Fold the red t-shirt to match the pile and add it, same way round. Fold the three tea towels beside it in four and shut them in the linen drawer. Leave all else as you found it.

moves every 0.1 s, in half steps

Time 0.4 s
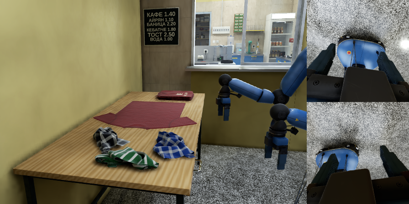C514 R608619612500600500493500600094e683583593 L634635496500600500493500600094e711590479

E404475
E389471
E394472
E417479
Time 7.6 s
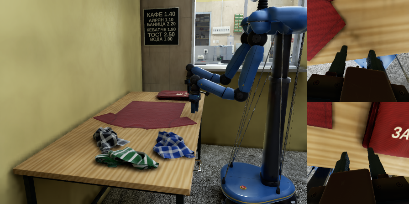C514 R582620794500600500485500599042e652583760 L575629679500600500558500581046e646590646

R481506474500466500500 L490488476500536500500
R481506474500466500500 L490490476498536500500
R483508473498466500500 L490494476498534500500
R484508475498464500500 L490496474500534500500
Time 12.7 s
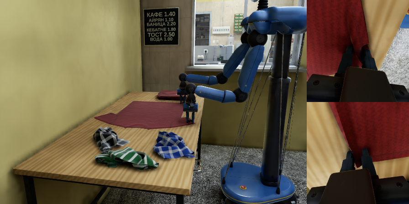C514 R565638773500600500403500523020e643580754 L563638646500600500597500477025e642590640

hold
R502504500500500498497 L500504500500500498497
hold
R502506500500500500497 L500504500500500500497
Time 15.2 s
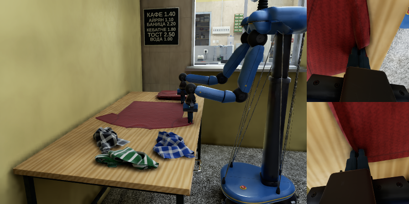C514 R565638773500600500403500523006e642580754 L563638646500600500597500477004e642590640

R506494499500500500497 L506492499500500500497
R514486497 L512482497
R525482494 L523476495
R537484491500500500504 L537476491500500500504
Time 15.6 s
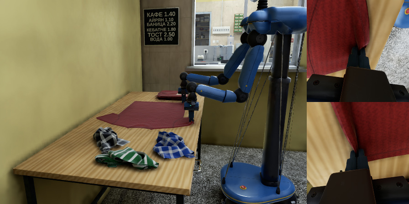C514 R568636773500600500403500523005e646581753 L565635645500600500597500477004e644590639

R547488489 L547482491
R555492487 L553488490500500502500
R558496486500500502500 L556494487
R560498486 L558496486500500502500
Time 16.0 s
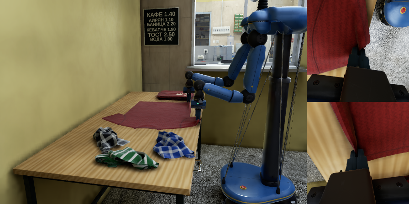C514 R579634770498600501403498523004e657586750 L577632643499600501597502477004e655592638

R564498485500500500504 L564496485
R568498484500500500500 L568496484500500502500
R574498483 L572498483
R578498482500500502500 L576498482500500502500
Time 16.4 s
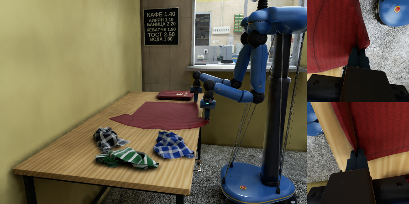C514 R594633766498600501403498523004e671591747 L592631639497600501597503477004e671591638

R582500481 L580498481
R580500481 L578498482499500502500
R560500486 L558500486
R539502491500500500500 L537500491
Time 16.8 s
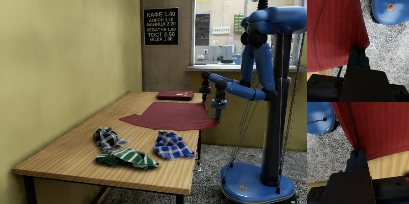C514 R610633762497600501403497523004e688592743 L607631635495600501597505477004e688588640

R518502496 L518500496
hold
hold
hold
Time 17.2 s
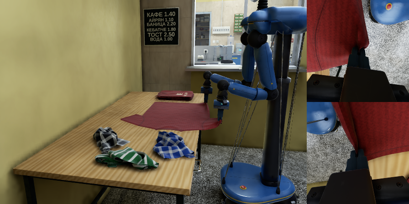C514 R613633762497600501403497523004e690592742 L610631635495600501597505477004e691587640

hold
hold
hold
L501500498
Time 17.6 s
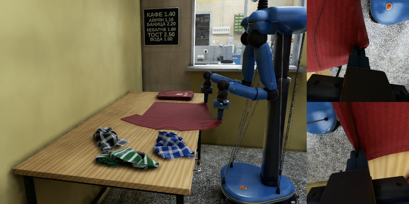C514 R613633762497600501403497523004e690592742 L610631635495600501597505477004e691587640

hold
hold
hold
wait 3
R500496500 L496488501501500504500
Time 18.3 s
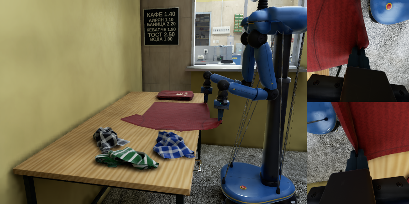C514 R613633762497600501403497523004e690592742 L610631635495600501597505477004e691587640

R498492500500500502500 L490474502502500510500
R492486502501500504500 L482454504504500516500
R490480502501500504500 L473438506505500521500
R486480503 L461434509505500523500
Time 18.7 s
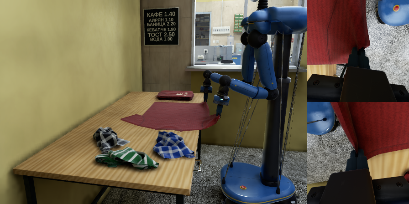C514 R611630762495600501403495523004e689592742 L606621636484599504596516478004e691587641

R482480504501500504500 L451436511505500521500
R479482505 L442442514504502518500
R477484505500500502500 L436450515504500516500
R475486506500500502500 L430456516503500514500
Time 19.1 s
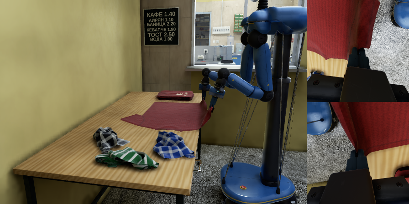C514 R607626763493600502403493523004e685592743 L594608639470595507593531478004e682590639

R473488506 L428460517503500512500
R473492506500500502500 L424468518502500508500
R471494507 L422478516503500505500
R471494507 L420486517
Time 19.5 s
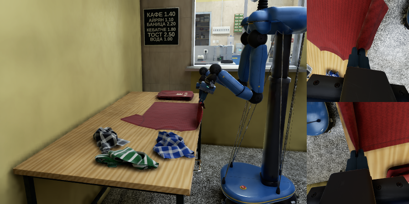C514 R601624765492600502403491523004e679592745 L577601642464593509591537479004e664592638

R471496507 L420494519500500502500
R471500507 L420502519500500500500
R471504507 L420510519500500498500
R473506506500500498500 L422518518499500494500
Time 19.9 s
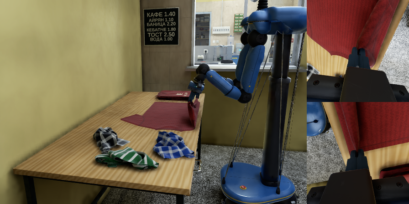C514 R594624766492600502403492523004e673591747 L559602647465593509591536479004e646591639

R473508506 L426524517498500492500
R473510506500500498500 L428534517498500490500
R477514505500500498500 L432542516497500488500
R479516505499500496500 L438550515495500487500
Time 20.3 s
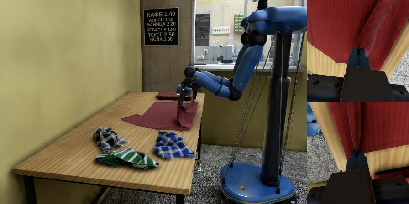C514 R588627768494600502403494523004e667589748 L543609651473596507594528478004e631586641

R479518505499500496500 L443556511494500485500
R481520507499500496500 L451562511496500482500
R484522504499500496500 L459568510495500481500
R488522503499500496500 L465570508495500479500
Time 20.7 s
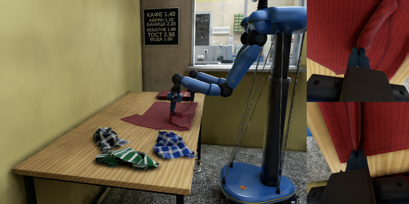C514 R584632769498600501403497523004e662588749 L531623653487599503596514477004e617580643

R492522502499500496500 L473568506495500479500
R494516501 L484552502496500482500
R496510501 L494532499498500490500
L500514500499500496500
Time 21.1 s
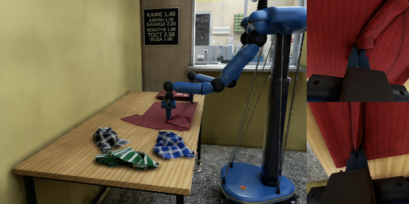C514 R582635769499600500403499523004e660587750 L527635654500600500597500477004e607573645

hold
R502500500500500498500
hold
hold
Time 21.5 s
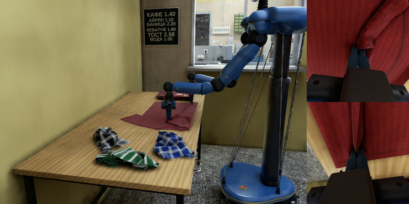C514 R583635769500600500403500523004e659587750 L527635654500600500597500477004e606573645

hold
L500500500
hold
R500500500500500500538 L500500500500500500540
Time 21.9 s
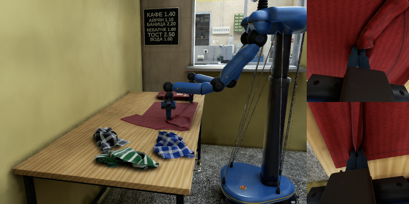C514 R583635769500600500403500523004e659587750 L527635654500600500597500477004e606573645

L500500500500500500540
L500500500500500500540
L500500500500500500540
L500500500500500500540
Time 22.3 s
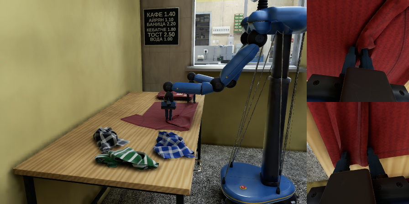C514 R582636769500600500403500523042e659587750 L527635654500600500597500477022e606573645

L500500500500500500531
hold
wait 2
R500498500 L500498500
R498498500 L498498500
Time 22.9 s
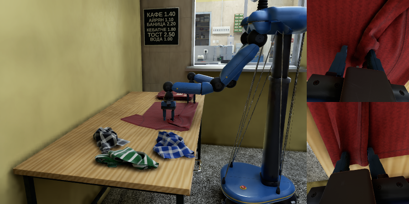C514 R582636769500600500403500523042e659587750 L527635654500600500597500477046e606572645

R496498501 L496498501
R494498501 L494498501
R492498502 L492498502
R488498503 L488498503
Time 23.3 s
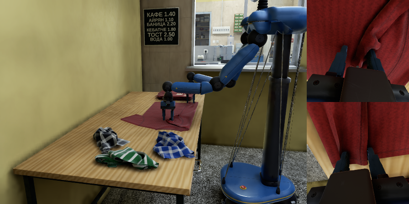C514 R581635769500600500403500523042e658587750 L526635655500600500597500477046e605571645

R484498504 L484498504
R479498505 L479498505
R471498507 L473498506
R465496508 L467496508
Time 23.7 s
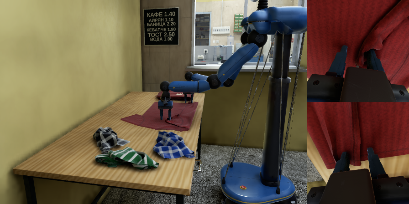C514 R576635771500600500403500523042e653585751 L521635656500600500597500477046e600567646

R465498508 L467498508
R467494508 L471494507
R469488507 L475488506
R471480507 L477480505
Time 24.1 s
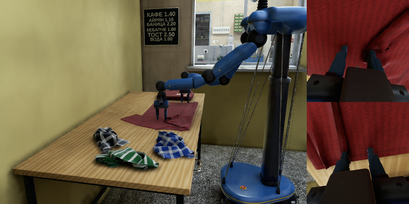C514 R569634772500600500403500523042e646582753 L514634657501600500597499477046e592558647

R473474506 L477472505
R479474505 L482472504
R484480504 L488480503
R490488502 L494490501
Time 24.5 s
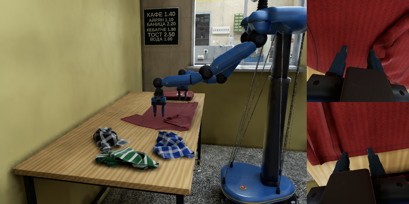C514 R564629774500600500403500523042e641578754 L510629658500600500597500477046e588552648

hold
hold
hold
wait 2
B502501500
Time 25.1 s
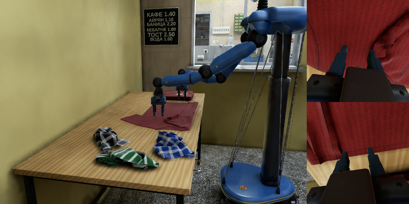C514 R563628774500600500403500523042e640578754 L510628658500600500597500477046e587552648

B505501500
R500498500 B510501500
B514501500
B517502500
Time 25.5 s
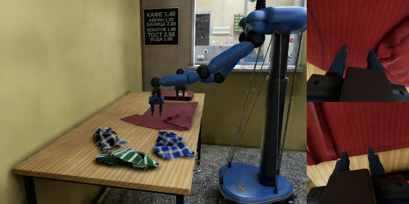C514 R559628774500600500403500523042e636578755 L505628659500600500597500477046e583552648

B520502500
B523502500
B526502500
B528502500
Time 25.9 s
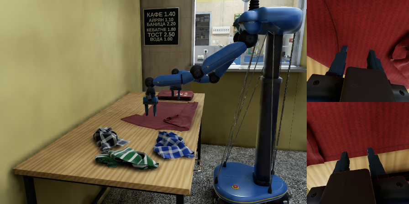C514 R548628776500600500403500523042e627578756 L495628660500600500597500477046e573552650

B529502500
B530503500
B531503500
B532503500
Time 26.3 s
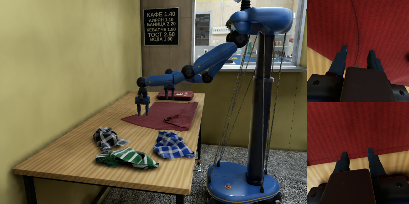C514 R534628778500600500403500523042e613578758 L481628662500600500597500477046e560552652

B531503500
B530503500
B529502500
B527502500
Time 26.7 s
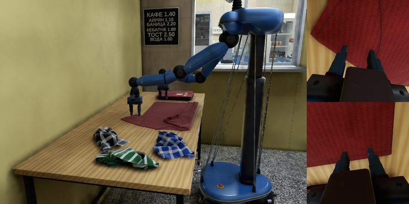C514 R521628780500600500403500523042e600578760 L468628664500600500597500477046e547552654

B525502500
B523502500
B520502500
B516502500
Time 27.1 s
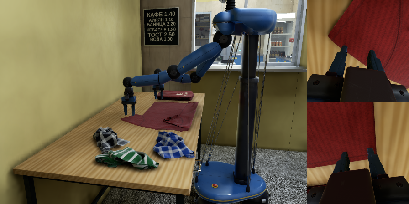C514 R511628781500600500403500523042e589578762 L458628666500600500597500477046e536552655

B512501500
B509501500
B505500500
hold
